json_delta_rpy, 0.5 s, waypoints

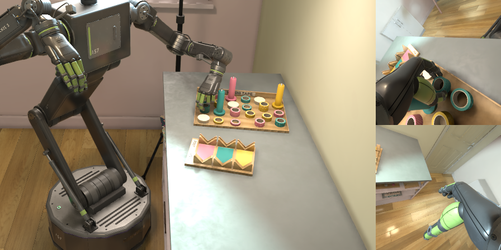R 374 -360 412, 0 0 -100, 100 0 0, 96, tips 15 -12 123, 21 106 124, 4 106 125, -13 107 122, -28 104 102. L 370 311 37, 1 0 -100, -17 98 0, 35, tips 15 -22 124, 24 -72 125, 6 -73 125, -10 -40 63, -21 -39 57. Base. Camera 1393 -1064 1081, -52 65 -56, 75 65 5

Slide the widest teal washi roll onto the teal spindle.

{"right": {"position": {"x": 0.1, "y": 0.0, "z": 0.0}}, "left": {"position": {"x": 0.2, "y": 0.1, "z": 51.4}, "rotation": {"roll": 0.1, "pitch": 0.0, "yaw": 0.3}, "grip": 0.21, "thumb": {"thumb_x": 0.0, "thumb_y": -6.7, "thumb_z": -0.9}, "index": {"index_x": -0.4, "index_y": 3.9, "index_z": -0.6}, "middle": {"middle_x": 0.0, "middle_y": 5.3, "middle_z": -1.1}, "ring": {"ring_x": 0.1, "ring_y": 0.0, "ring_z": -4.7}, "little": {"little_x": 0.2, "little_y": -0.8, "little_z": -4.1}}}
